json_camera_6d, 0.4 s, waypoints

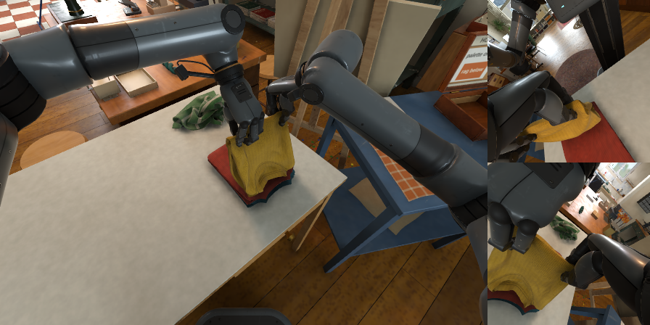R 89 -118 596, 1 63 77, -60 -61 51, 6, tips 16 31 124, 24 53 126, 6 56 125, -13 47 121. L -8 -56 548, -1 62 78, -61 -62 49, 4, tips 16 -31 125, 24 -50 125, 6 -53 125, -13 -49 122. Base. Head 0 52. Camera 1352, 0 -62 -79
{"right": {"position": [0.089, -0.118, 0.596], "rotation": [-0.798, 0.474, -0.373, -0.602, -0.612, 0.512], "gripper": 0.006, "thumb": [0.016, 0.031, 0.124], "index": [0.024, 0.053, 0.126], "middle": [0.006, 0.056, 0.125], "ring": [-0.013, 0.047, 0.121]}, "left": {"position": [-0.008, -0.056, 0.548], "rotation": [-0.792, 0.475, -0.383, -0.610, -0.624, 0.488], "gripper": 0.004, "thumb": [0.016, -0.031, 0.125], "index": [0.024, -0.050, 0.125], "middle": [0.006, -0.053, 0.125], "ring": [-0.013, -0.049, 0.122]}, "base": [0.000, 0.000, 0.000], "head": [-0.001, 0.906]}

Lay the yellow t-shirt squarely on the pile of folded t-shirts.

{"right": {"position": [0.049, -0.105, 0.701], "rotation": [-0.798, 0.474, -0.372, -0.602, -0.614, 0.510], "gripper": 0.000, "thumb": [0.018, 0.050, 0.118], "index": [0.023, 0.040, 0.121], "middle": [0.006, 0.049, 0.123], "ring": [-0.012, 0.048, 0.121]}, "left": {"position": [-0.050, -0.043, 0.651], "rotation": [-0.792, 0.478, -0.379, -0.610, -0.628, 0.483], "gripper": 0.000, "thumb": [0.019, -0.054, 0.118], "index": [0.023, -0.041, 0.121], "middle": [0.006, -0.047, 0.122], "ring": [-0.012, -0.048, 0.121]}, "base": [0.000, 0.000, 0.000], "head": [0.001, 0.906]}
